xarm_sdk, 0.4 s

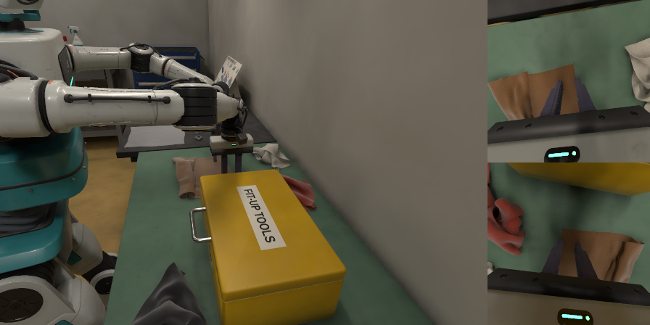R 536 -34 15, 0 0 -100, -98 20 0, 29. L 573 161 15, 0 0 -100, 98 -21 0, 28. Base. Camera 215 -765 511, 40 79 -46, 90 -43 3
right.set_servo_cartesian([535.8, -34.2, 15.1, 179.9, -0.2, -101.8])
right.set_gripper_position(189)
left.set_servo_cartesian([572.6, 160.8, 14.7, 180.0, 0.0, 78.1])
left.set_gripper_position(187)
base.move(0.0, 0.0, 0.0)

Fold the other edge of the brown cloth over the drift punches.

right.set_servo_cartesian([536.2, -33.4, 11.5, 180.1, -0.2, -101.8])
right.set_gripper_position(163)
left.set_servo_cartesian([572.5, 160.8, 11.7, 179.9, 0.0, 78.0])
left.set_gripper_position(160)
